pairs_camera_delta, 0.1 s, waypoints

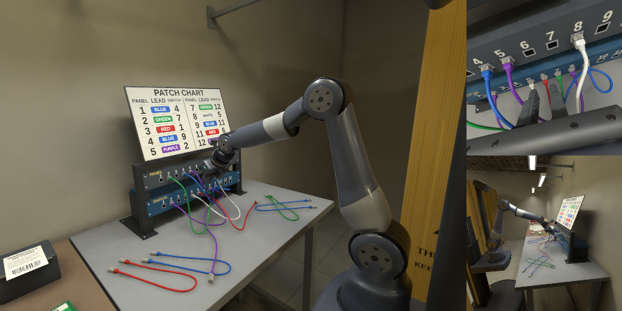R -108 102 921, -45 65 61, 69 -18 70, 19. Base. Camera 1298, -3 -97 -22

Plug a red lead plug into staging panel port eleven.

position x=+18 y=-59 z=-14 rotation rx=-0.1 ry=+0.0 rz=-0.2 | base forward=+0 left=+0 turn_left=+0.0
